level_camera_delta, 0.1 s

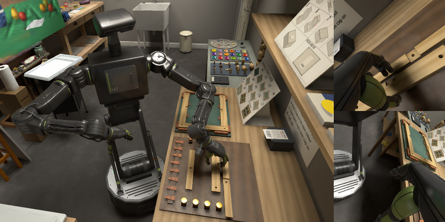R -257 771 732, 1 100 0, 51 0 86, 96, tips 15 -12 123, 21 106 124, 4 106 125, -13 107 122, -28 104 102. L 215 866 685, 0 100 1, -99 0 16, 48, tips 15 -15 124, 24 -78 125, 6 -79 125, -10 -40 66, -21 -39 59. Base. Camera 926, -2 61 79, 100 3 0

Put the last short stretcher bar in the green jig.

R500500500500500500500t500500500 L500502500500500500501t500500500i500500500m500500500r500500500l501500500 B500500500
